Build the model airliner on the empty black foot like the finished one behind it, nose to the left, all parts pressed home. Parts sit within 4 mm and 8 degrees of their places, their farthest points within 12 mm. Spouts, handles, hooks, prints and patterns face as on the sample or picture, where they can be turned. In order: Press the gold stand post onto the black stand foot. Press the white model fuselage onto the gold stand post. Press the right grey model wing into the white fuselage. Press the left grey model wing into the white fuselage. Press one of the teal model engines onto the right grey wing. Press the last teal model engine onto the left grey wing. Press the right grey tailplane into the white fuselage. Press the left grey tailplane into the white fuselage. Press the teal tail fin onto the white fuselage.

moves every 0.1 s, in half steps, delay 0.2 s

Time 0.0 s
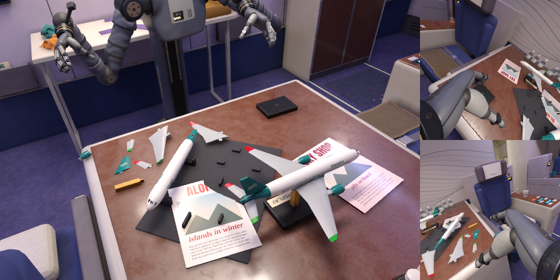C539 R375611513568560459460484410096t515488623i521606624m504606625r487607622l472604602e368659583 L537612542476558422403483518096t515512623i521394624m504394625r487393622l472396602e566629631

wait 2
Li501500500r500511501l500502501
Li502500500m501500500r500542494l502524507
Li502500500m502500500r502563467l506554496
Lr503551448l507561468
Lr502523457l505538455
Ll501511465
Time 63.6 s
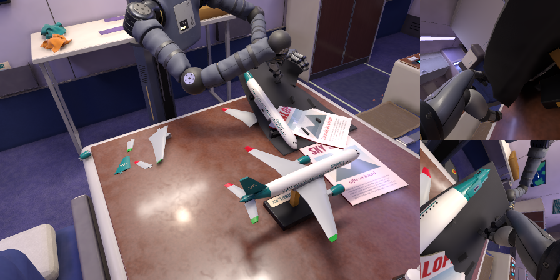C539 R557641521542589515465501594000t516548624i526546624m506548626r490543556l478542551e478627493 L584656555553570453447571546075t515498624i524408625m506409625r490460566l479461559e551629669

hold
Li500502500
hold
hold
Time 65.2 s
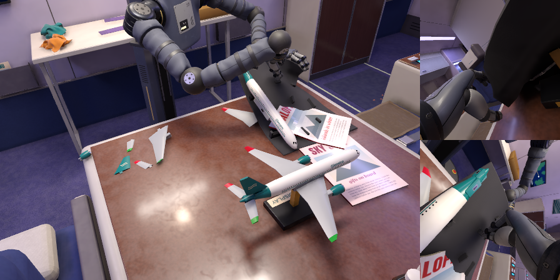C539 R557641521542589515465501594000t516548624i526546624m506548626r490543556l478542551e478627493 L584656555553570453447571546075t515498624i524408625m506409625r490460566l479461559e551629669

Li500502501
hold
hold
hold
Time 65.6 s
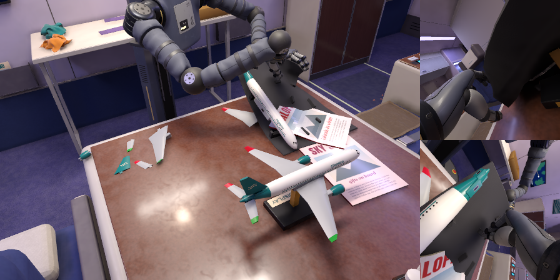C539 R557641521542589515465501594000t516548624i526546624m506548626r490543556l478542551e478627493 L584656555553570453447571546075t515498624i524408625m506409625r490460566l479461559e551629669

Li501502500
hold
hold
hold
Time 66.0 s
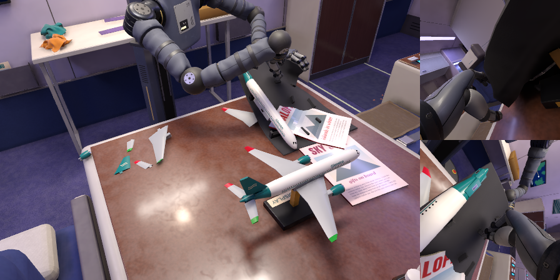C539 R557641521542589515465501594000t516548624i526546624m506548626r490543556l478542551e478627493 L584656555553570453447571546074t515498624i523409626m506409625r490460566l479461559e551629669

Li501501499
hold
hold
hold
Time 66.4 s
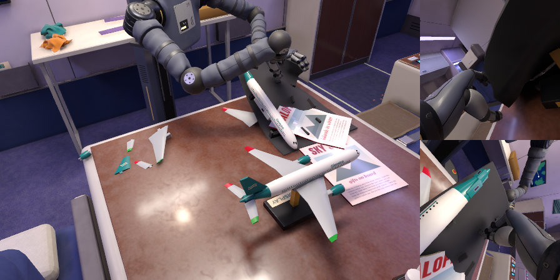C539 R557641521542589515465501594000t516548624i526546624m506548626r490543556l478542551e478627493 L584656555553570453447571546074t515498624i524409626m506409625r490460566l479461559e551629669

hold
Li501501501
hold
hold
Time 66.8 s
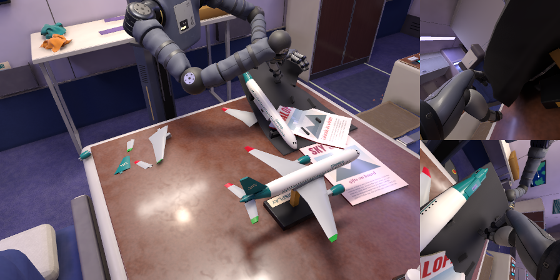C539 R557641521542589515465501594000t516548624i526546624m506548626r490543556l478542551e478627493 L584656555553570453447571546074t515498624i524409625m506409625r490460566l479461559e551629669

hold
Li500501500
hold
hold
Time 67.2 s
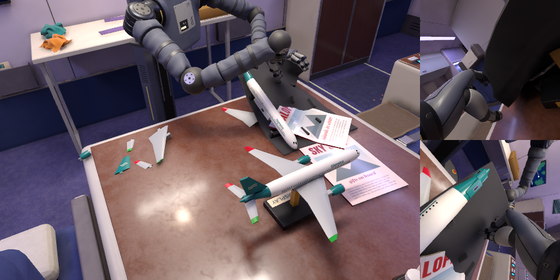C539 R557641521542589515465501594000t516548624i526546624m506548626r490543556l478542551e478627493 L584656555553570453447571546074t515498624i524409625m506409625r490460566l479461559e551629669

hold
hold
hold
hold
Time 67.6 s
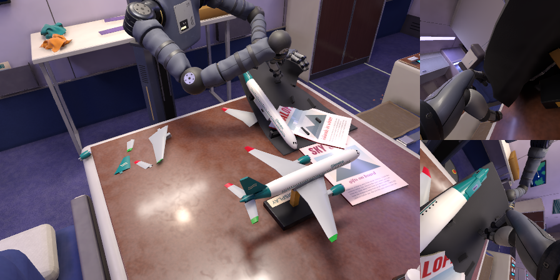C539 R557641521542589515465501594000t516548624i526546624m506548626r490543556l478542551e478627493 L584656555553570453447571546075t515498624i523408625m506409625r490460566l479461559e551629669

hold
Li501502501
hold
R500494500t502515493i496496498m500496495r500499502l500499501
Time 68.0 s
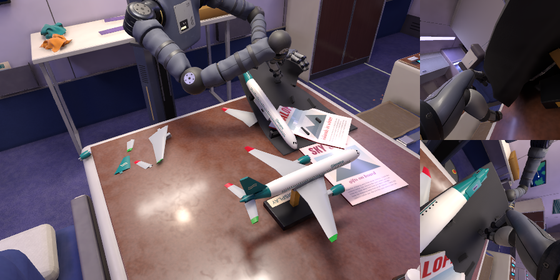C539 R557641521542589515465501594000t516548624i526546624m506548626r490543556l478542551e478627493 L584656555553570453447571546075t515498624i523408625m506409625r490460566l479461559e551629669

R500488500t500487501i499516502m501520502r500499503l501498503 Li501502500
R499480497500502500500t499467501i500533502m501533501r500498508l501498504
R497476496501504503500t500466502i501533501m501527501r500499505l501498507
R497478492498512508500t500472499i498517499m499518498
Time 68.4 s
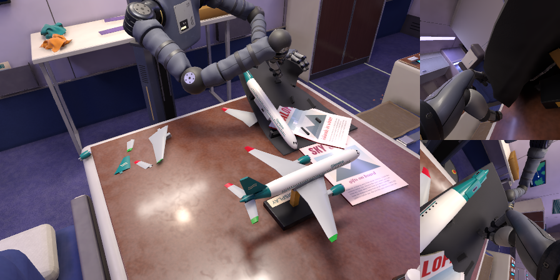C539 R557640521542589515465501594000t515549623i525550625m507553626r490542557l478541552e478626492 L584656555553570453447571546074t515498624i524409626m506409625r490460566l479461559e551629669

R495484488496518512500t500487499i498509499r500500502
R493492483497524514500m499504499r500500502
R490500479497530519500r500500502 Li501501500
R491504478496532521500r500500502
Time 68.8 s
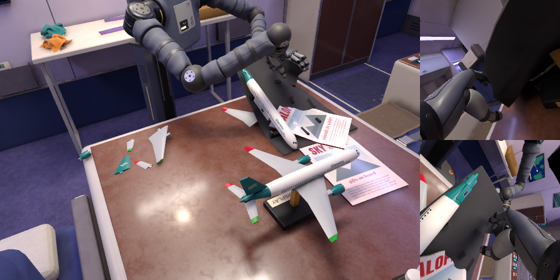C539 R557636520539591511472500596053t515512624i524579626m506582625r490541563l479539559e479624491 L584656555553570453447571546074t515498624i524409626m506409625r490460566l479461559e551629669

R491504478497532519500
R490504479497532519500
R491504478496532521500
R491504478496532521500
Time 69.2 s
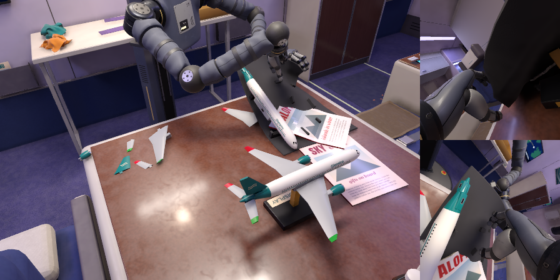C539 R554636515527596501494500600058t515510625i524583626m506583625r490541565l479539559e477623489 L584656555553570453447571546074t515498624i524409626m506409625r490460566l479461559e551629669

R491504478497532519500 Li500501500
R491504478497532519500
R491504478496532521500
R492506476496532521500
